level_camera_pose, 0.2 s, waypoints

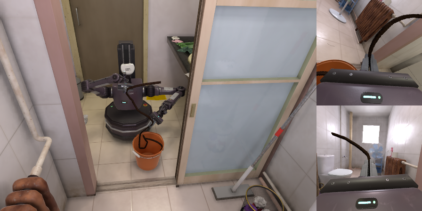R -184 698 1196, 24 -28 -93, -97 -15 -20, 4. L -19 1077 1282, -51 17 -85, -70 -65 29, 4. Camera 1556, 2 56 83, 100 -4 0
R454674549524472407403485480004 L495769570449517415430435529004

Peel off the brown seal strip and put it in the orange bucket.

R454674549524472407403485480000 L495769570450517415430435529000
